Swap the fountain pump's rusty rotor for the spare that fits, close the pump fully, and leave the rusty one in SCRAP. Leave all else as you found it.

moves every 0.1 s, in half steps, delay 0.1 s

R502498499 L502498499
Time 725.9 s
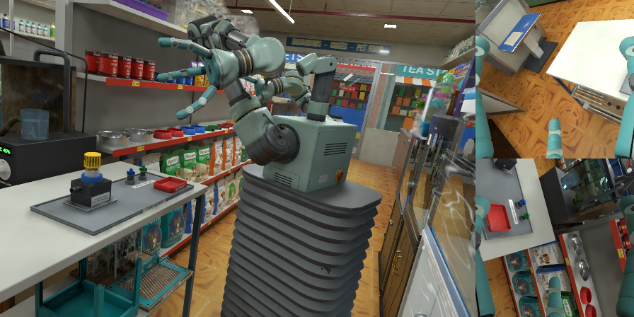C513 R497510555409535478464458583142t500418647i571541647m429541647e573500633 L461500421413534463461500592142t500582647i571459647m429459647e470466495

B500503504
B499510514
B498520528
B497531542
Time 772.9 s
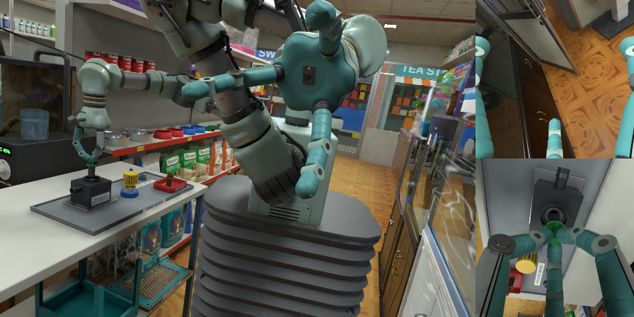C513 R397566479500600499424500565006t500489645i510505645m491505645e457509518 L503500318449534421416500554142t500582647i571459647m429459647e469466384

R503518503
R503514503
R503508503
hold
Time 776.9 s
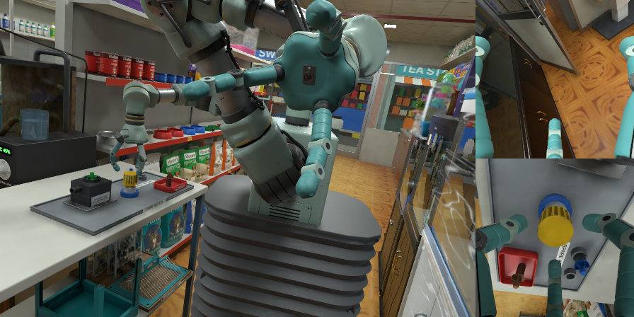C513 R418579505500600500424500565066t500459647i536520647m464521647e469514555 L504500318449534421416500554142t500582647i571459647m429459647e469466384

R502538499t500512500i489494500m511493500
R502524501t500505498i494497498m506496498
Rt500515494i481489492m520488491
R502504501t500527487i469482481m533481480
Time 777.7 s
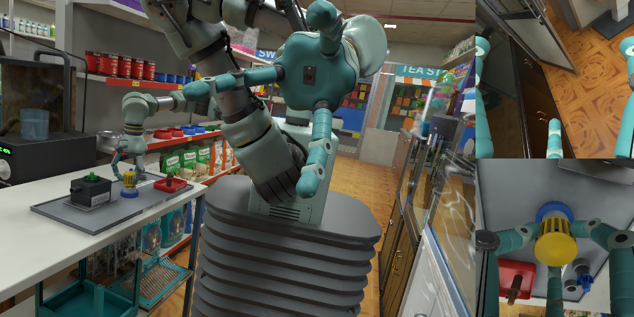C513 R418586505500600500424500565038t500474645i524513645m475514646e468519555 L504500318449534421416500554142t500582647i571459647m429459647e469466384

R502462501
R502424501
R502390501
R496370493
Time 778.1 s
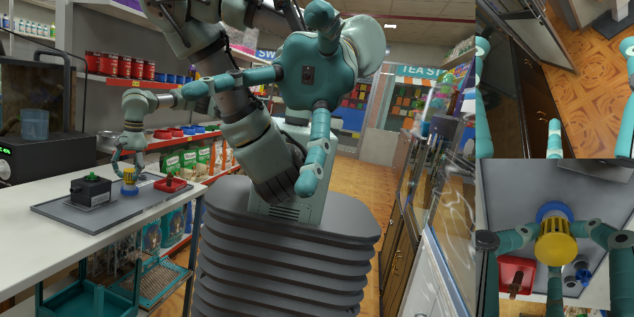C513 R418580505500600500424500565038t500474645i524513645m475514646e469513554 L503500318449534421416500554142t500582647i571459647m429459647e469466384

R484368476
R463392449
R440430423
R425468402
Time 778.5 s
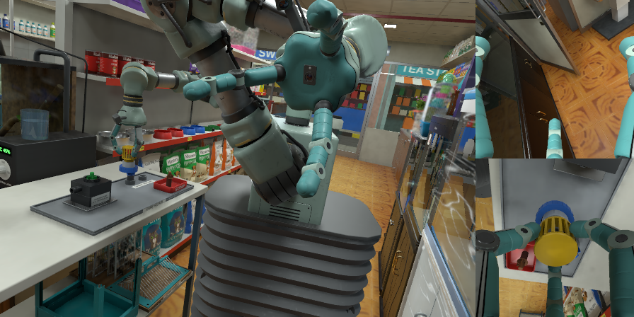C513 R416561502500600499424500565038t500474645i524513645m476514646e469504548 L504500318449534421416500554142t500582647i571459647m429459647e469466384

R417492393
R425500402
R440502421i462480473
R463500449501498502500
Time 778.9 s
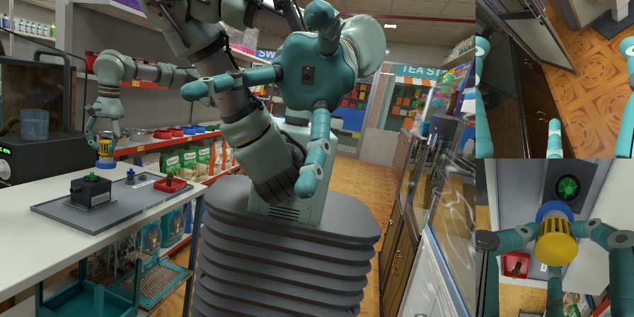C513 R401558483501600500424501565038t500474645i524513645m476514646e459504520 L503500318449534421416500554142t500582647i571459647m429459647e469466384

R482498476
R496498493
hold
hold
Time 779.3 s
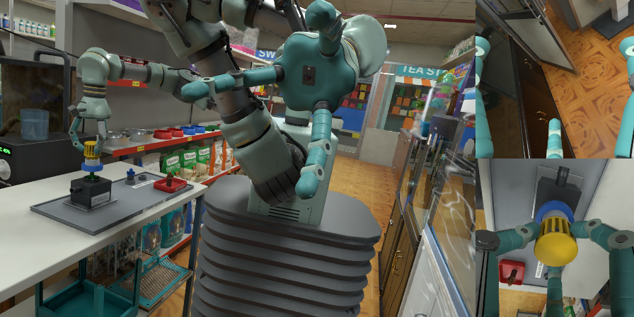C513 R397558478500600500423500564038t500474645i524514645m475514646e458505515 L503500318449534421416500554142t500582647i571459647m429459647e469466384

hold
R507508504498500508500
R511518505497500516500
R515528507496500522500
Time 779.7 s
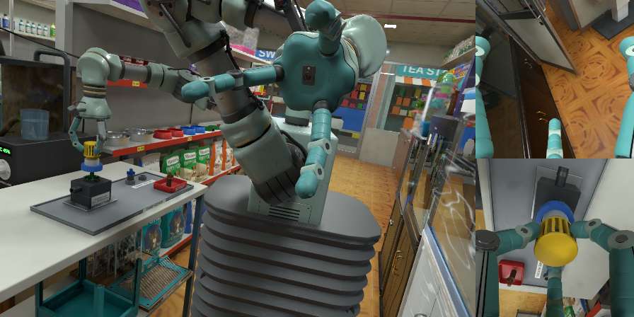C513 R397559478498600500423499564038t500474645i524514645m475514646e458505518 L503500318449534421416500554142t500582647i571459647m429459647e469466384

R517530505495500524500
R513526504
R510518501
R506510500
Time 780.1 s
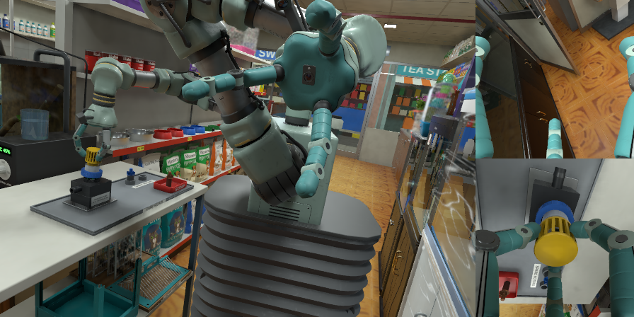C513 R399564479487599498424491564038t500475645i524514645m475514646e459507527 L504500318449534421416500554142t500582647i571459647m429459647e469466384

R506508500498500499500
R503504503499500496500
R499500502501500490500
R496500501503500484500t500529485m539478472
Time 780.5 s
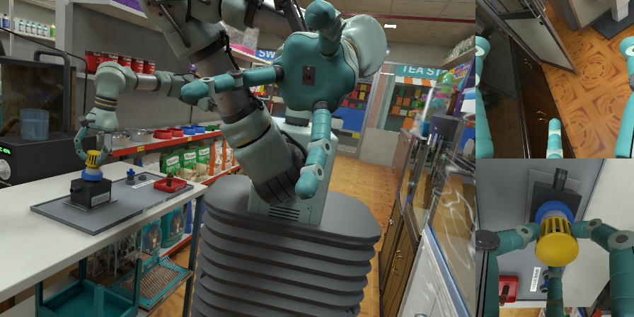C513 R399565479487599497424492565038t500475645i524514646m475514646e459508528 L503500318449534421416500554142t500582647i571459647m429459647e469466384

R490500497504500480500
R490500499503500482500
R492502498503500489500
R496504501502500494500
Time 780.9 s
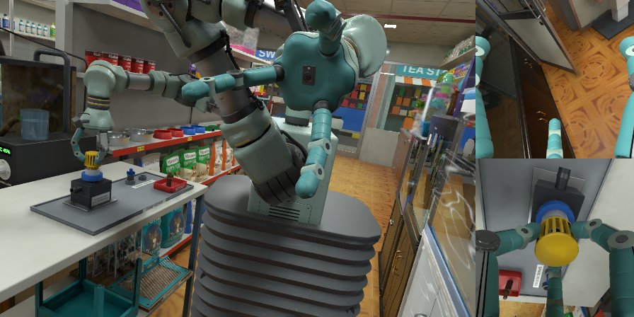C513 R398566479497600499424498564038t500475645i524514646m475514646e457509520 L503500318449534421416500554142t500582647i571459647m429459647e469466384

R499506502
hold
hold
hold
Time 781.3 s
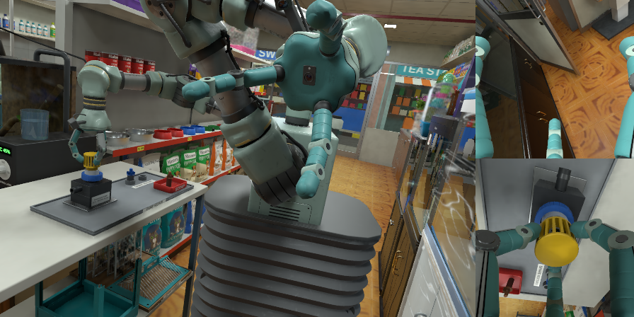C513 R397567479500600500424500564038t500475645i524514645m475514646e457509517 L504500318449534421416500554142t500582647i571459647m429459647e469466384

hold
R501504502t500516494i478488490m523488490
Rt500501500i499500500m501500500
R501506502t500499500i501501500m499501500
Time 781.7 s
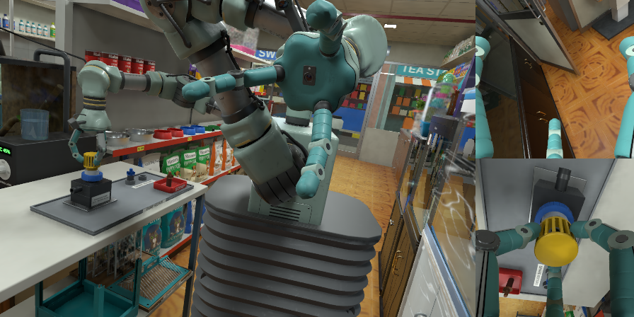C513 R397567478500600500424500564039t500474646i524514646m475514646e457509517 L504500318449534421416500554142t500582647i571459647m429459647e469466384

R501510502500498500500t500498499i502501500m498501500
R501520502500488500500t500497499i503502500m498502500
R501528502500474500500t500492500i507504500m494504500
R503540503500458500500t500488501i508505500m492505500
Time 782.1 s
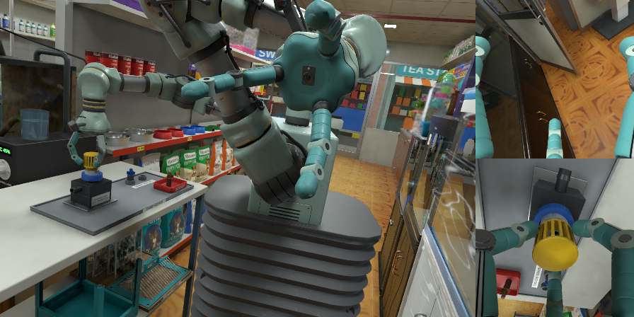C513 R397570479500600500420500560049t500468645i528517646m471517646e456511518 L503500318449534421416500554142t500582647i571459647m429459647e469466384

R505546504500448500500t500491501m494503500
R505544504500452500500
R503534503500460500500
R502520501500476500500
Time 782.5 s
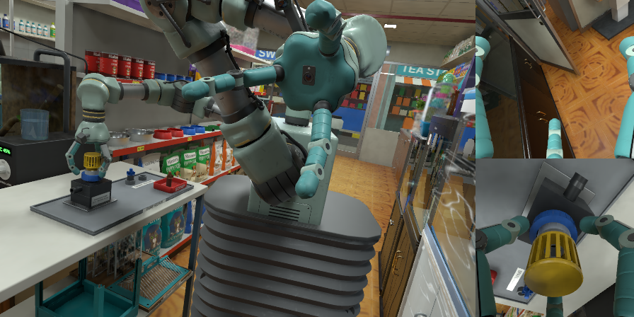C513 R397576479500600500408500539064t500460646i534520646m465520646e455514519 L503500318449534421416500554142t500582647i571459647m429459647e469466384

R502508501
hold
hold
hold
R506500502t500503500i497498500m503498500
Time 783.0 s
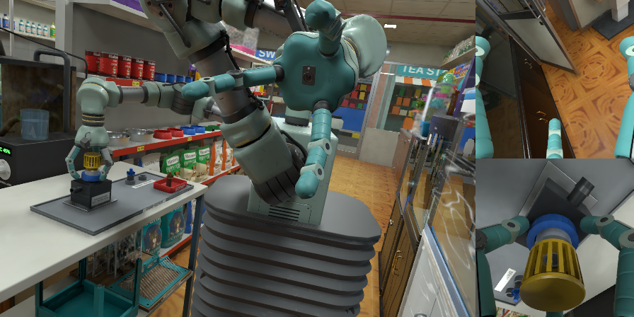C513 R397579479500600500405500532064t500460646i534520646m465520646e455516519 L503500318449534421416500554142t500582647i571459647m429459647e469466384

R506504502t500510500i492495500m509495500
R506504502500502500500t500508499i490494498m511494498
R506502502500510500500t500499500i499499500m500501500
R504502501500538500500t500509497i490494497m511493496
R504500501500572500500t500523493i474485489m527484488e496516499
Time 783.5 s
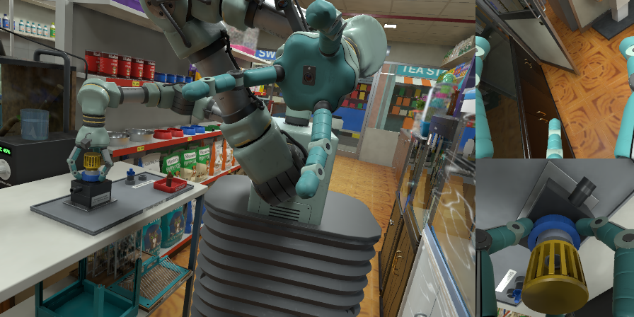C513 R397579479500600500406500533054t500464646i530517646m470518646e455516520 L504500318449534421416500554142t500582647i571459647m429459647e469466384

R504500501500608500500t500533485i461478476m539476476
R504498501500632500500t500533484i461478475m539476474
R504498501499646502500m538476475
R502496501499650502500t500532485
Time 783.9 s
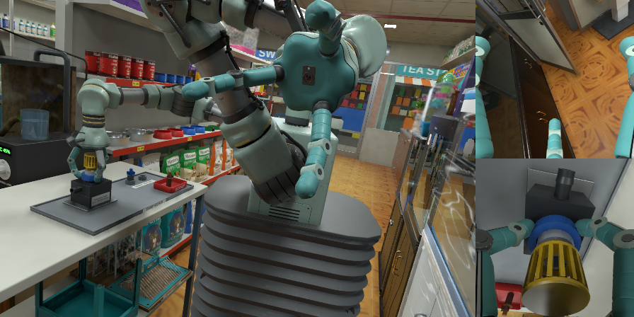C513 R397579479500600500442500581050t500467645i528517645m472518646e455518520 L503500318449534421416500554142t500582647i571459647m429459647e469466384

R501496502499652502500i462477475
R503496503500652500500m538475475
R503496503500654500500
R504496501500654500500
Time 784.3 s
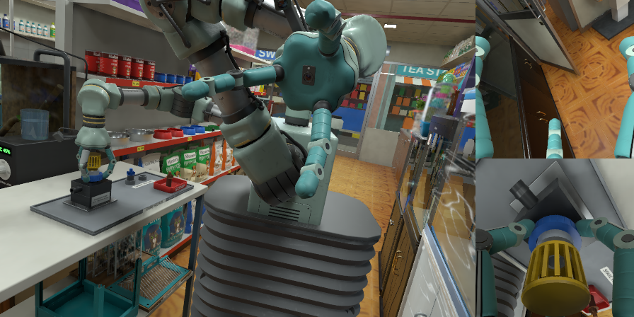C513 R397579479500600500513500599050t500467645i528517645m472518646e455519521 L503500318449534421416500554142t500582647i571459647m429459647e469466384

R504496501500654500500
R504496501499652502500e494518498
R504496501499652502500
R504496501499652502500
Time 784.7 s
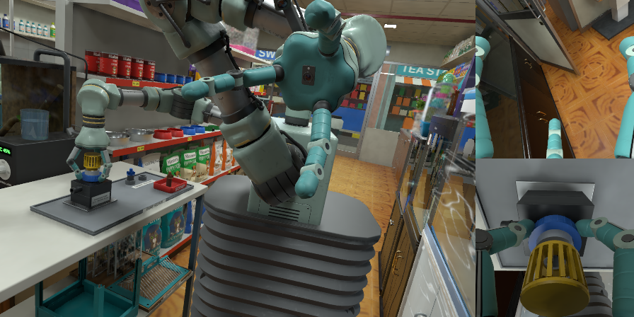C513 R397580479500600500585500553050t500467645i528517645m472517646e454520521 L503500318449534421416500554142t500582647i571459647m429459647e469466384

R504496501500654500500
R502496501500654500500
R502496501500654500500
R502496501500652500500
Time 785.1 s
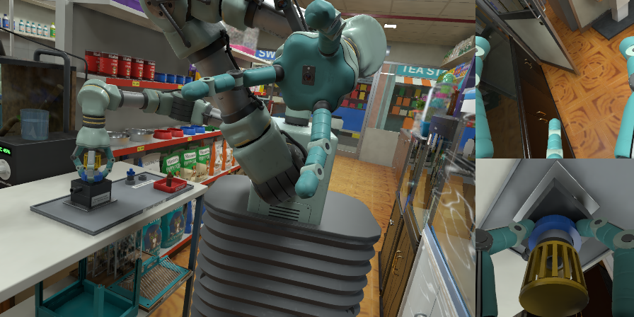C513 R397580479500600500591500459050t500467645i528517645m472517646e454524521 L503500318449534421416500554142t500582647i571459647m429459647e469466384

R502496501500652500500e497524495
R502496501500652500500
R502498501500654500500
R502496501500654500500
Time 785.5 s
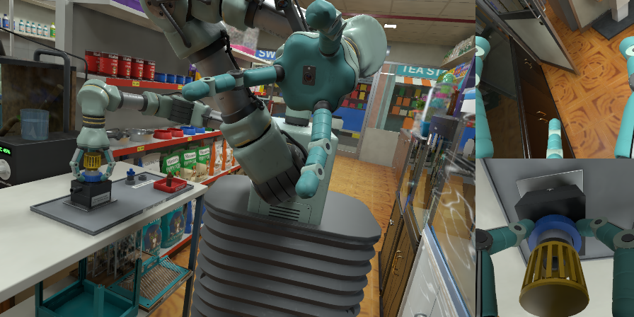C513 R397580479500600500538500407050t500467645i529517645m472517646e453526521 L503500318449534421416500554142t500582647i571459647m429459647e469466384

R502496501500654500500
R502496501500650500500
R502496501500632500500
R502496501500610500500
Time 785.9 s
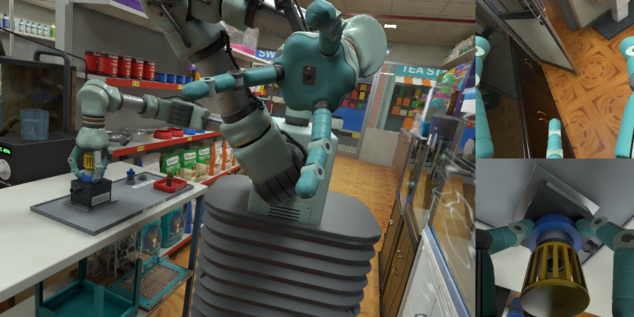C513 R397580479500600500444500417050t500467645i529517645m472517646e453530521 L503500318449534421416500554142t500582647i571459647m429459647e469466384

R502496501500570500500
hold
hold
hold
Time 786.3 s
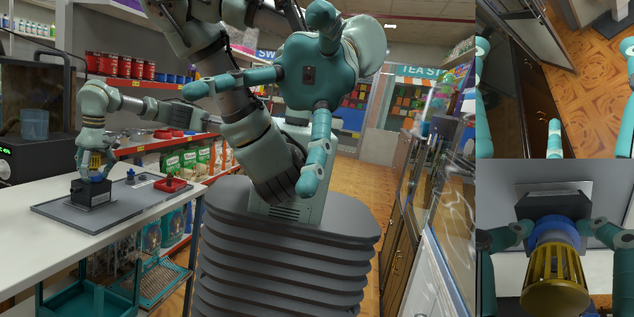C513 R397580479500600500417500445050t500467645i529517645m472517645e453531521 L503500318449534421416500554142t500582647i571459647m429459647e469466384

hold
R502494501t500517494i478487491m521486491
R502492501t500501500i499500500m501500500
Rt500499500i501501500m499501500
R504492501500492500500t500498500i502502500m498501500
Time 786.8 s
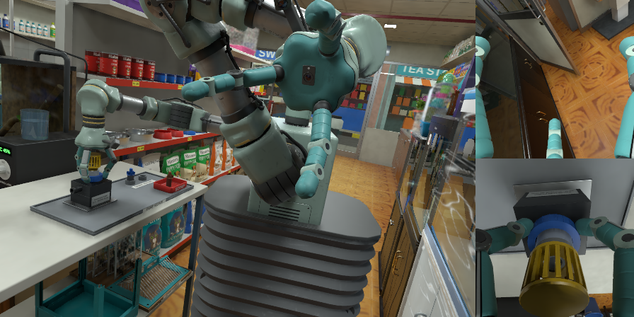C513 R397580479500600500416500446053t500465646i530517646m470518646e453531521 L503500318449534421416500554142t500582647i571459647m429459647e469466384

R504494501499464502500t500498500i502502500m498502500
R504494501499430502500i502501500
R503498503500396500500t500499500m499501500
R503498503500374500500
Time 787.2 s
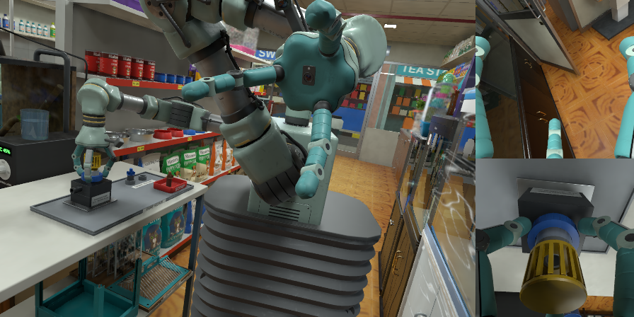C513 R397579479500600500437500422059t500462646i532519646m468519646e453529521 L503500318449534421416500554142t500582647i571459647m429459647e469466384

R503498503500362500500e501488496
R504496501500356500500t500499500i502501500m498501500
R504498501500354500500t500498500
R504498501499354502500m498500500
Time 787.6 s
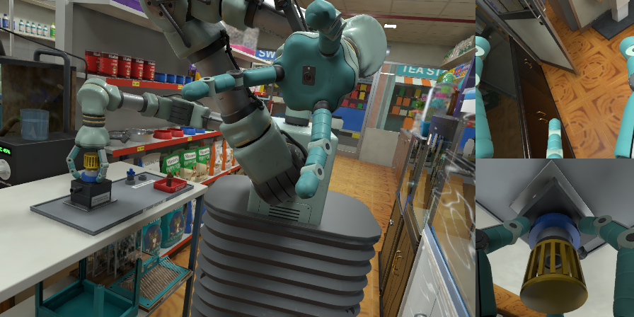C513 R397579479500600500512500401061t500461646i534520646m467520646e453527521 L503500318449534421416500554142t500582647i571459647m429459647e469466384

R502498501499354502500m498500500
R503496503499354502500
R503496503500354500500
R503496503500354500500i501500501
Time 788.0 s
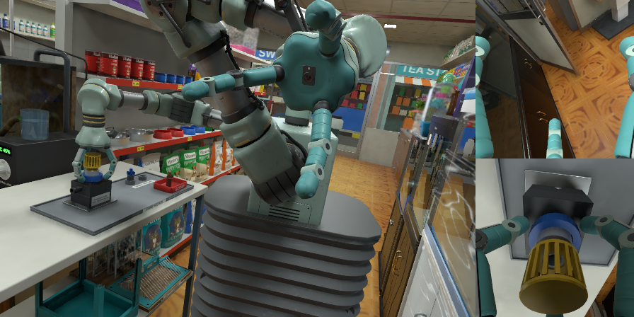C513 R397579479500600500575500434063t500460646i534520646m465520646e454524522 L503500318449534421416500554142t500582647i571459647m429459647e469466384

R502498501500354500500
R502498501500354500500
R504498501499354502500
R504496501499354502500e501496498
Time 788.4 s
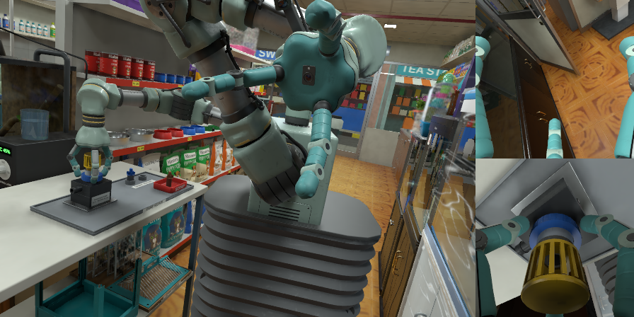C513 R397579479500600500599500512064t500460646i535520647m465520646e454521521 L503500318449534421416500554142t500582647i571459647m429459647e469466384

R503498503500354500500
R503496503500356500500
R503498503500372500500
R504496501500394500500
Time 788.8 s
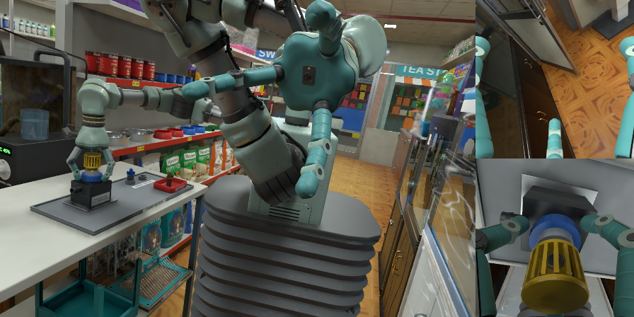C513 R397579479500600500551500586064t500460646i535520647m465520646e454519521 L503500318449534421416500554142t500582647i571459647m429459647e469466384

R504498501500432500500
hold
hold
hold
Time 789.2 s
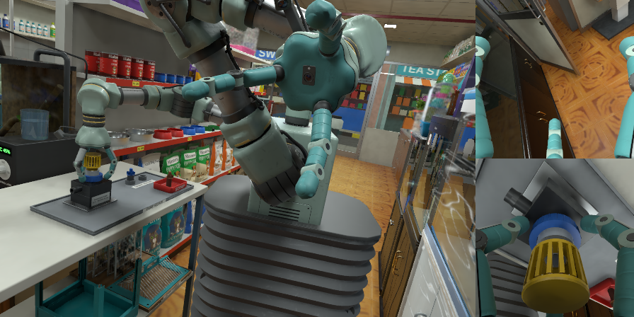C513 R397579479500600500523500597064t500460646i535520647m465520646e455519520 L503500318449534421416500554142t500582647i571459647m429459647e469466384

hold
R501500502t500503501i496498500m503498501
R499502502t500510501i495497500m509495501
Rt500506500i495497499
R502500501499508502500i495497500m501499500
R501500502499536502500t500502499i499500500m502498499
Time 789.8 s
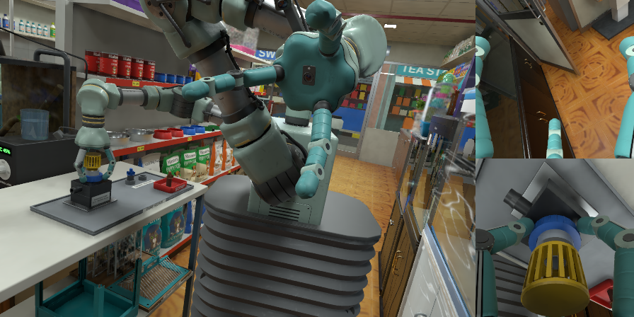C513 R397579479500600500523500597054t500465647i531518647m469518648e454519520 L504500318449534421416500554142t500582647i571459647m429459647e469466384

R501500502499570502500t500515495i484491494m519489492
R503500503500604500500t500528489i469482484m534480482
R503498503500626500500t500536482i460477473m543474471
R501498502500640500500t500535483i460477474m541475472
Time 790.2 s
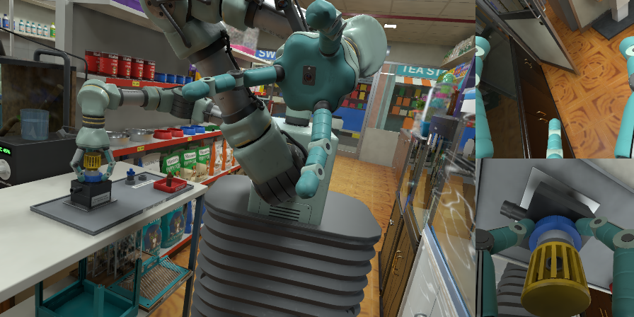C513 R397580479500600500552500585051t500467646i529517646m471518646e454520521 L503500318449534421416500554142t500582647i571459647m429459647e469466384

R501496502500646500500t500534483m541475473
R503496503500646500500e498518499
R504496501500646500500
R504498501500646500500
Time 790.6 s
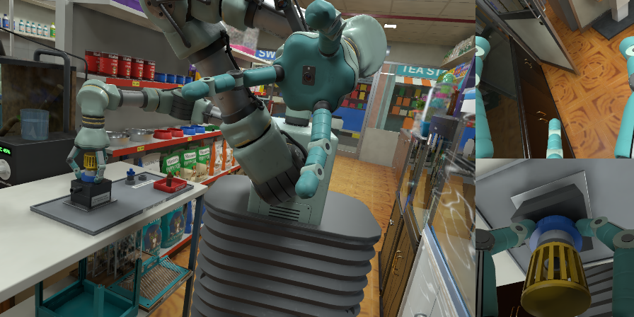C513 R397580479500600500598500521050t500468646i529517646m471518646e454521521 L503500318449534421416500554142t500582647i571459647m429459647e469466384

R504496501500648500500
R504496501500646500500
R502498501500646500500
R502498501500646500500
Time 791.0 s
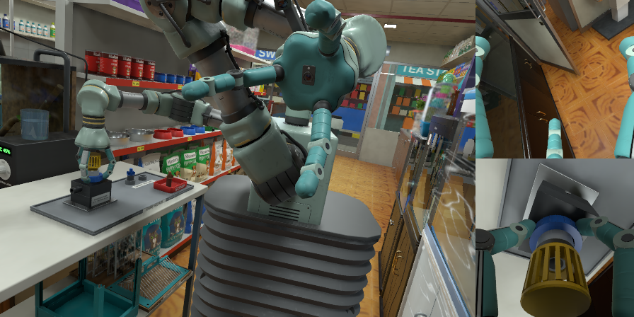C513 R397580479500600500575500434050t500468646i529517646m472518646e454525521 L503500318449534421416500554142t500582647i571459647m429459647e469466384

R502498499500646500500e497526495
R502498499500646500500m539474473
R502498499500646500500
R502498501500648500500
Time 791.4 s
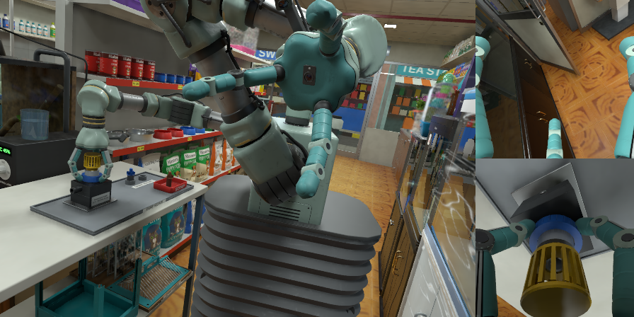C513 R397580479500600500501500400050t500468646i530517646m472518646e453528521 L504500318449534421416500554142t500582647i571459647m429459647e469466384

R500498500500644500500
R500498500500628500500
R500496500500604500500
R500496500499568502500
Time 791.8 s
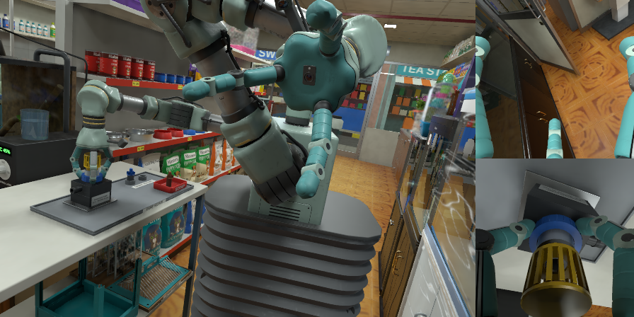C513 R397580479500600500430500429050t500468646i530516646m472517646e453531521 L504500318449534421416500554142t500582647i571459647m429459647e469466384

hold
hold
hold
R500496500500500500500i459478474m539474474
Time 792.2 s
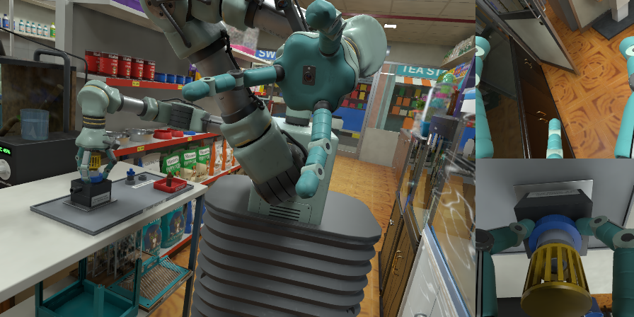C513 R397580479500600500416500446050t500467646i530516646m472517646e453532521 L504500318449534421416500554142t500582647i571459647m429459647e469466384

hold
hold
hold
R500494500t500518494i477488491m522486491
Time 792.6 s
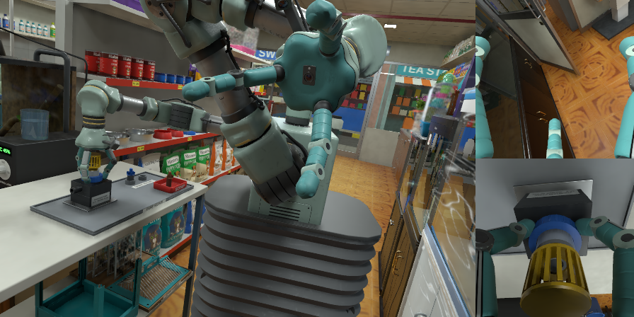C513 R397580479500600500415500447050t500467646i529517646m471517646e453531521 L504500318449534421416500554142t500582647i571459647m429459647e469466384

R500492500t500501500i500500501m501500500
R500492500499496502500t500499500i501501500m499501500
R500492500499490502500t500498500i502502500m498501500
R501494502500462500500t500498499i502502499m498502499
R501494502500430500500t500497500i504502500m496503500
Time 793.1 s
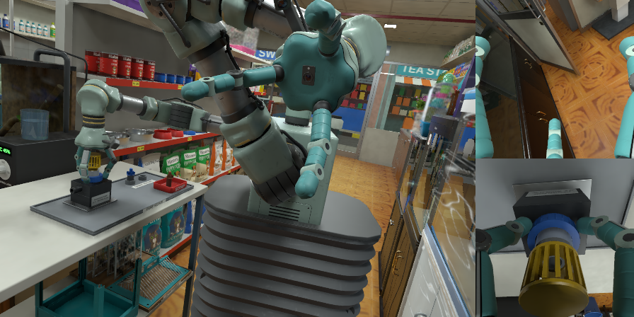C513 R397580479500600500417500444056t500463647i531518647m469518647e453531521 L503500318449534421416500554142t500582647i571459647m429459647e469466384

R503496503500396500500t500497500i503502500
R504498501500374500500
R504498501500362500500
R504498501500358500500m499500500
